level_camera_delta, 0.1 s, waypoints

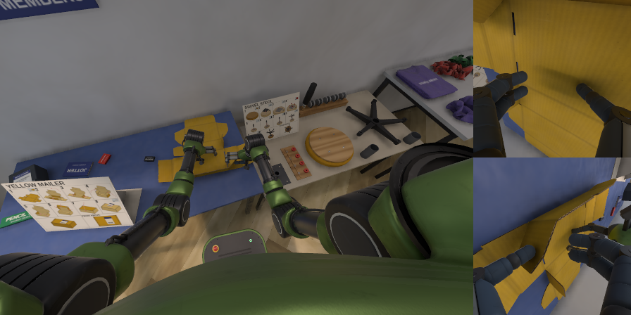R -33 830 439, -72 69 1, -69 -72 -11, 42, tips 0 -30 130, 12 29 131, -12 29 131. L -167 866 495, 38 89 24, -86 44 -27, 68, tips 0 43 143, 12 -42 144, -12 -42 144. Base. Camera 903, 0 87 49, 100 0 0

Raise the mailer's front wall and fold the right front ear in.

R485497510501493499500t500499500i500499500m500499500 L502515495499501496517t500517500i500500500m500500500 B500500500
